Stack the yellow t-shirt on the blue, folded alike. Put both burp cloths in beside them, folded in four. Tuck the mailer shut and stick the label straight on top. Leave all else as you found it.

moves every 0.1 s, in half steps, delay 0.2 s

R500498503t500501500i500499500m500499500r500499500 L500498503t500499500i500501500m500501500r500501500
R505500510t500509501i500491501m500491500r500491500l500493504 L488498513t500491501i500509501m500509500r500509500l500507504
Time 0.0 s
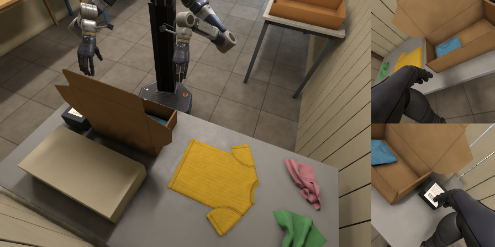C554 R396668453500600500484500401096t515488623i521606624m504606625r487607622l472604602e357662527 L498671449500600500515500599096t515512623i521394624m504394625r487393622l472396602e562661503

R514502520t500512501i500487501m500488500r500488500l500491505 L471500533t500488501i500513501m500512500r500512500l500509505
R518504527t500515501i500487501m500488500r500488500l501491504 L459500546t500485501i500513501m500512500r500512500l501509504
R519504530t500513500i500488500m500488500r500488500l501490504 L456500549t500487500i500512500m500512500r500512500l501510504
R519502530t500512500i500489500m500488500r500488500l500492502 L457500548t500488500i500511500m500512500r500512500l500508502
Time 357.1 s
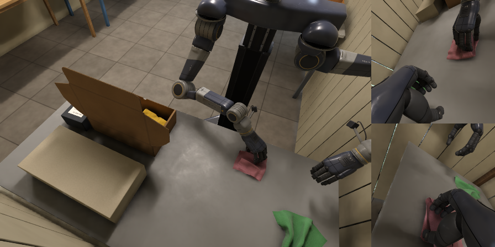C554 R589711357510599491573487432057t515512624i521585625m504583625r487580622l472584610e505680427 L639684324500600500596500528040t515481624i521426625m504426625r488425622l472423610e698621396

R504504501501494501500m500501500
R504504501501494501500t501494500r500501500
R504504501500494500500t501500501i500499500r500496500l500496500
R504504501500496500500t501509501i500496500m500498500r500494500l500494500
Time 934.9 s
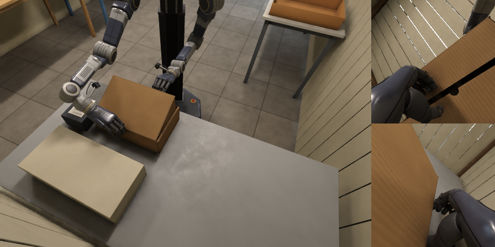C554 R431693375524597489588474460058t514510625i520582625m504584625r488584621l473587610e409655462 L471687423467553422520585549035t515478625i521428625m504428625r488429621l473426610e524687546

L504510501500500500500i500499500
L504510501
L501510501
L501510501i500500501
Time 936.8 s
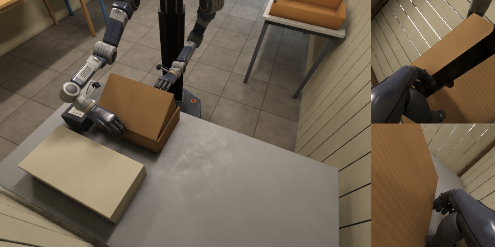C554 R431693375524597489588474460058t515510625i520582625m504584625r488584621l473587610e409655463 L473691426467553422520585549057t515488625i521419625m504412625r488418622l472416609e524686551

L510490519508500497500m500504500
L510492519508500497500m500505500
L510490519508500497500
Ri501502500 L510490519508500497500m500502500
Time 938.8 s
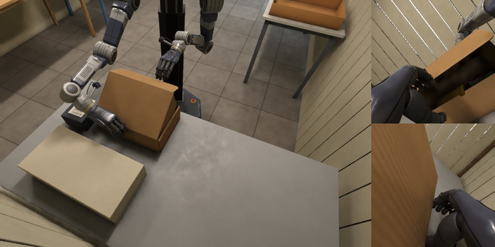C554 R431693376524597490588474460060t515510625i521585625m504584625r488584621l473587610e409656463 L478666440476580445531560574062t515492625i521415625m504415625r487414621l472412609e540692533

L492458482510500495500
L493458481510500495500
L493456481510500495500
L490456481508500497500
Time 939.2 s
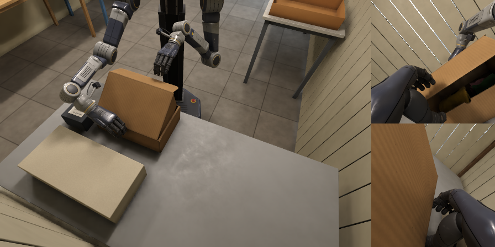C554 R431693375524597490588474460060t515510625i521585625m504584625r488584621l473587610e409656463 L477658435479585452533552578062t515492625i521415625m504415625r487414621l472412609e546688498

L487468475505500497500
Ri500499500 L486486468
L484496464
L481498464
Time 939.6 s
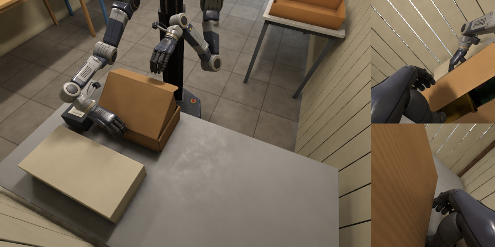C554 R431693376524597490588474460060t515510625i521585625m504584625r488584621l473587610e409656463 L474652430481587455534549580062t515492625i521415625m504415625r487414621l472412609e543680481

L482498463
L484500464
L489504474
L494512486
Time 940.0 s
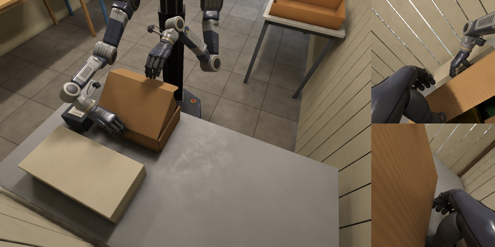C554 R431693376524597490588474460059t515510625i521584625m504584625r488584621l473587610e409656463 L469653421481587455535549580062t515492625i521415625m504415625r487414621l472412609e542677477

L497518495e509506508
L498520496
L500518494
L500514497
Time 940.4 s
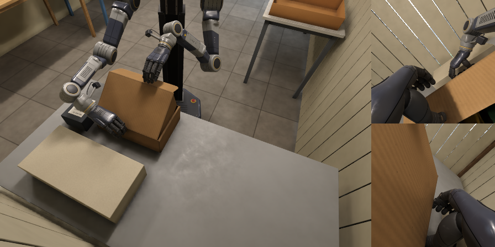C554 R431693376524597490588474460059t515510625i521584625m504584625r488584621l473587610e409656463 L468657418481587455534549580062t515492625i521415625m504415625r487414621l472412609e543678478

L500512497
L500512497
L500512497
L500512497
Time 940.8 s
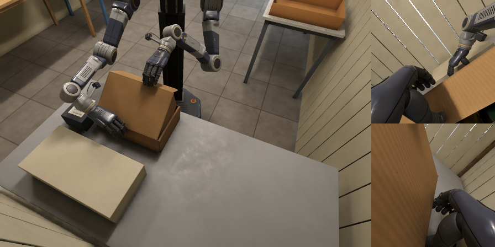C554 R431693376524597490588474460059t515510625i521584625m504584625r488584621l473587610e409656463 L468659417481587455534549580062t515492625i521415625m504415625r487414621l472412609e543679480

Ri500501500 L500512497
L500512497
L498512496t499500499
L498512496
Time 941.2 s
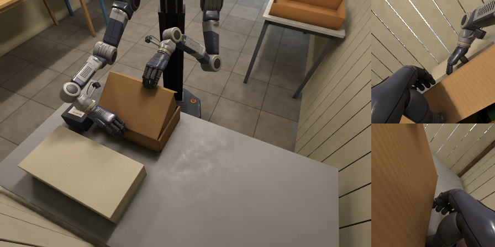C554 R431693376524597490588474460060t515510625i521584625m504584625r488584621l473587610e409656463 L468662417481587455534549580062t515492625i521415625m504415625r487414621l472412609e544680481

L498512496t499499500
L500512494
L500512494
L500512497t500498500
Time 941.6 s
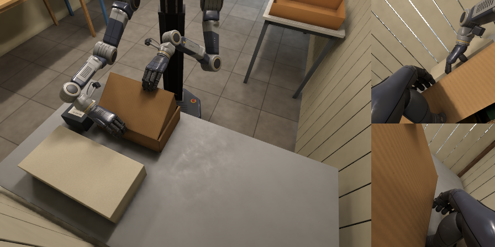C554 R431693376524597490588474460060t515510625i521585625m504584625r488584621l473587610e409656463 L467665415481587455534549580063t515493624i521415625m504415625r487414621l472412609e544681483

L500512497
Ri500499500 L500512494t500497500
L500510494
L498510496
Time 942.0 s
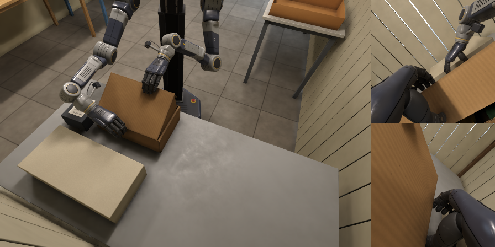C554 R431693376524597489588474460059t515510625i521584625m504584625r488584621l473587610e409656463 L467667414481587455534549580063t515493624i521415625m504414625r487414621l472412609e544682484

L498512496
Ri501500500 L497512495t500496501
L498510493
L498510496
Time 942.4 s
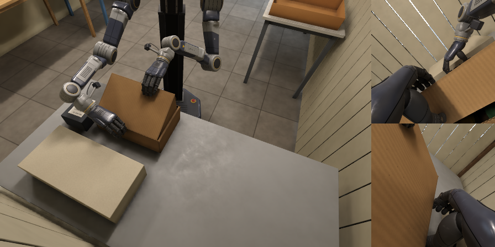C554 R431693376524597489588474460059t515510625i521584625m504584625r488584621l473587610e409656463 L466670413481587455534549580064t515493624i521415625m504414625r487414621l472412609e544682485

L500508497t501498500
Lt501496500i500503500m500501500r500506500l500507500
Lt501492500i500505500m500502500
Ri501501500
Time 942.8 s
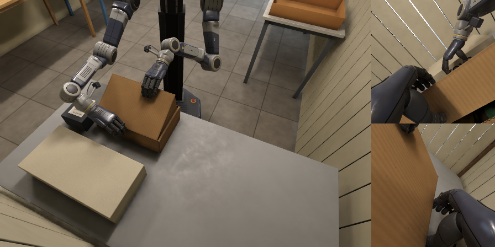C554 R431693376524597490588474460059t515510625i521584625m504584625r488584621l473587610e409656463 L466671412481587455534549580063t515493625i521416625m504415625r488418622l472417610e544683485

Lt500493500i500503500r500501500
hold
Lt500496500i500501500
L500504500t500497500m500500499
L499506499t500498500
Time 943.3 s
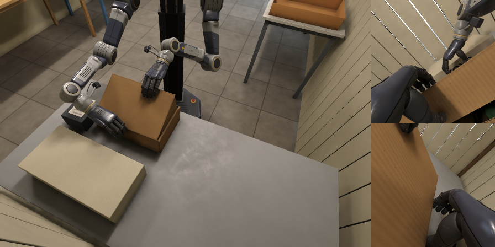C554 R431693376524597490588474460060t515510625i521584625m504584625r488584621l473587610e409656463 L466671412481587455534549580062t515493625i521416625m504415625r487418622l472419609e544683485

L500508497i500500501m500499500
L500510497
L500508497t500495500i500501500
Lt500491500i500503499m500501500
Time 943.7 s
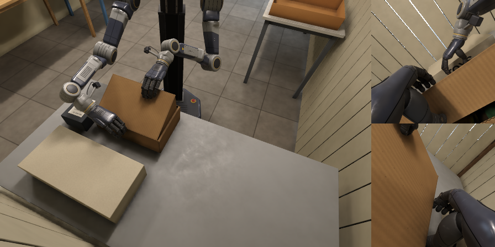C554 R431693376524597490588474460060t515510625i521584625m504584625r488584621l473587610e409656463 L466673412481587455534549580065t515495624i521416626m504415625r487419622l472419609e544683486

Lt501490500m500502500
Lt500491500
Lt500493500m500501500
Ri501500501 Lt500495500i500501500
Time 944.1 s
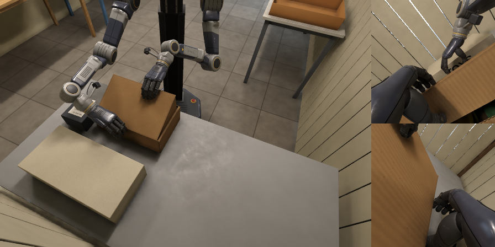C554 R431693376524597490588474460060t515510625i521585626m504584625r488584621l473587610e409656463 L466673412481587455534549580063t515494624i521416625m504416625r487419622l472419609e544683486

Lt500496500m500499500
Lt500497500
Ri501500500 Lt500498500i500500501
L501502501499500501500
Ri501500499 L502506504496500502500
L502508504495500503500t500496500
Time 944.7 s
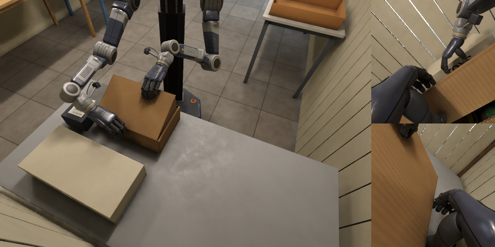C554 R431693376524597489588474460060t515510625i521584626m504584625r488584621l473587610e409656463 L466673412481587455534549580065t515495624i521416626m504415625r487419622l472419609e544683487

L502510504495500503500t501493500i500502499m500501500
L502510504495500503500
L502510504492500503500
L502510504492500503500t501495501
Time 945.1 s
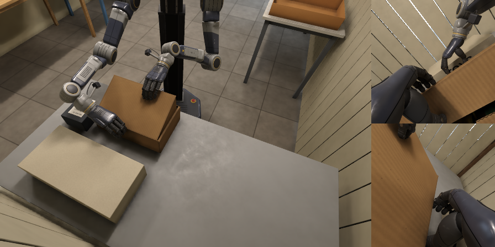C554 R431693376524597490588474460059t515510625i521584625m504584625r488584621l473587610e409656463 L466675412479585451533553578064t515494624i521416625m504415625r487419622l472419609e545685491

L502510504495500503500t500496500i500501500
L502510504495500503500t500497500m500499500
L502512504493502505500
L502512504493500505500t501498500
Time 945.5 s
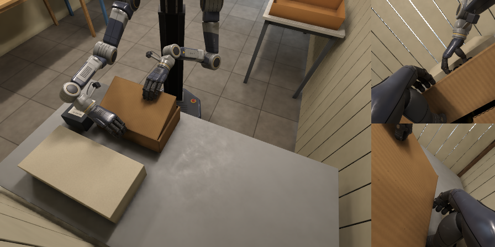C554 R431693376524597490588474460059t515510625i521584625m504584625r488584621l473587610e409656463 L466677413477582447532558575064t514495624i521416625m504415625r487419622l472419609e545688496

L503510503493500502500
L501508501
L501504501i500500501
L501500501499500501500
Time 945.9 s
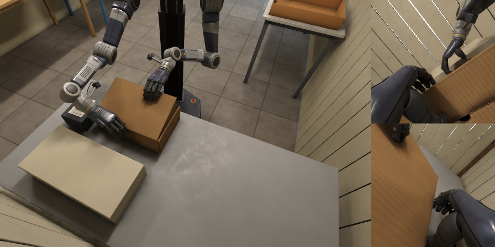C554 R431693376524597490588474460059t515510625i521584625m504584625r488584621l473587610e409656463 L466679413476580444532560573065t515496624i521416625m504414625r487419622l472419609e545689501

Lt500497501i500501500
Ri501500501 Lt500494501m500501500
Lt500491501i500502500
Lt501489500i500503500m500502500
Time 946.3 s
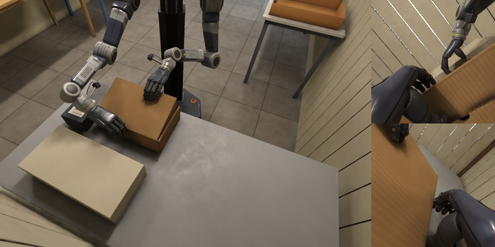C554 R431693376524597490588474460059t515510625i521584625m504584625r488584621l473587610e409656463 L466679413476580444531561573065t515496624i521416625m504415625r487419622l472419609e545689501

Ri501500500
Lt500492500
Lt500494500
Lt500496500i500501500m499500500
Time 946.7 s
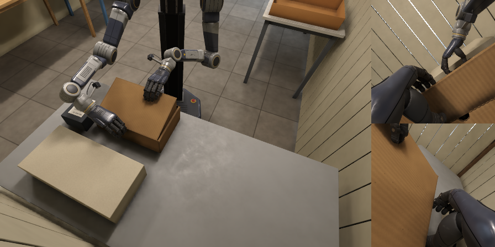C554 R431693376524597490588474460059t515510625i521584626m504584625r488584621l473587610e409656463 L466679413476579444531561573062t515493624i521416625m504415625r487418622l472419609e545689502

Lt500497500m500499500
Ri501500499 L501500501500500500500t500498500m501500500
L502500504505500497500t500499500i500501500m501500500r501500500
L503500505510500495500t500500501i500499500m500499500r500499500l500499500
L502498507511500497500t500501500i500498500m500498500r500498500l500497500
L503500508512500495500t500501500i500497500m500497500r500497500l500496500
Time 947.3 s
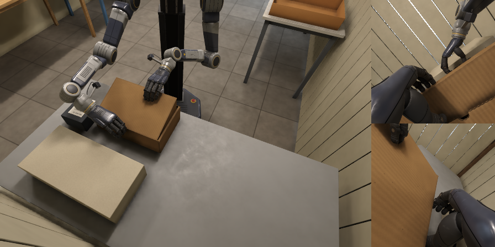C554 R431693376524597490588474460059t515510625i521584625m504584625r488584621l473587610e409656463 L467679414478582447533557575067t515497624i521415625m504414625r488417622l472419609e545689500

L505500510512500495500t500501500m500497500r500497500e504490471
L503500508512500495500t500501500i500498500r500498500l500498500
L502500507512500495500t500499500r500499500
Ri500501501 L502502504512500495500t500499500i500501500
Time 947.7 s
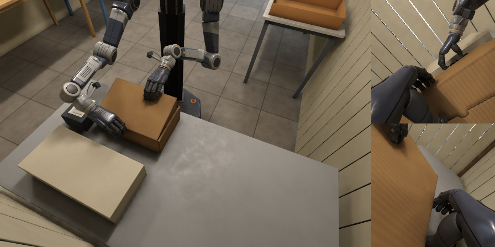C554 R431693376524597490588474460059t515510625i522584625m504584625r488584621l473587610e409656463 L467680416481587455534549580074t515498624i521410625m504410625r488413622l472414609e546687494

L502502504511500494500
L502502504511500494500i500502500
L502502504512500495500i500503500
L502502504512500495500i500503501m499503500r500501500
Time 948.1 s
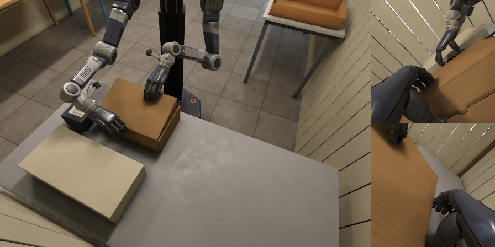C554 R431693376524597490588474460060t515510625i521585626m504584625r488584621l473587610e409656463 L467680416484591462536541584073t515497624i521409625m504409625r488412622l472414609e545685489

Ri500499500 L503500503512500495500i500503501
L503502503512500495500i500504501
L502506504511500497500i500504500
L502508504510500495500m500504500
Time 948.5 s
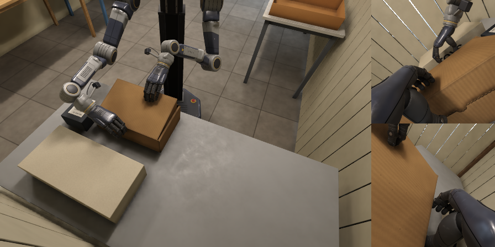C554 R431693376524597490588474460060t515510625i521584626m504584625r488584621l473587610e409656463 L468680417488595471537532587073t515497624i521410626m504409625r488413622l472414609e544682484

L503510505510500495500
L503510505508500497500
L502510504508500497500m501503500
L502508504508500497500
